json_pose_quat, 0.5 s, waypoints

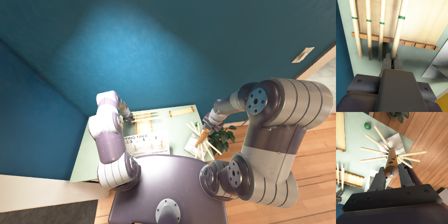R 324 -207 325, 1 0 -100, -66 -75 0, 37. L 474 372 75, 0 0 -100, -97 -24 0, 10. Base. Camera 14 7 933, 57 4 -82, 8 -100 0
{"right": {"position": [0.324, -0.207, 0.325], "rotation": [0.000, 0.935, -0.354, 0.004], "gripper": 0.037}, "left": {"position": [0.474, 0.372, 0.075], "rotation": [0.001, -0.787, 0.618, -0.001], "gripper": 0.010}, "base": [0.000, 0.000, 0.000]}

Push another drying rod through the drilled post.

{"right": {"position": [0.325, -0.208, 0.325], "rotation": [-0.001, 0.935, -0.354, 0.004], "gripper": 0.000}, "left": {"position": [0.463, 0.261, 0.145], "rotation": [-0.003, -0.690, 0.724, 0.003], "gripper": 0.000}}
